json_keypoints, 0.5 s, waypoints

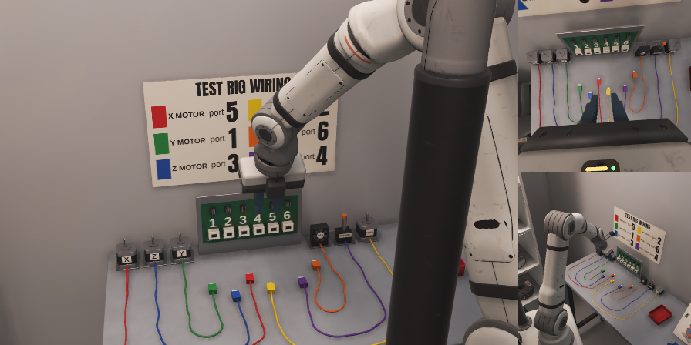R 469 357 1064, 39 14 -91, 34 -94 1, 24. Camera -502 225 1597, 89 14 -43, 15 -99 -1
{"arm": {"points": [421.5, 340.7, 1172.9, 461.5, 377.5, 1063.7, 476.2, 336.5, 1064.0]}}

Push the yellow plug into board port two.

{"arm": {"points": [421.7, 340.6, 1050.1, 461.8, 377.3, 941.0, 476.5, 336.3, 941.2]}}
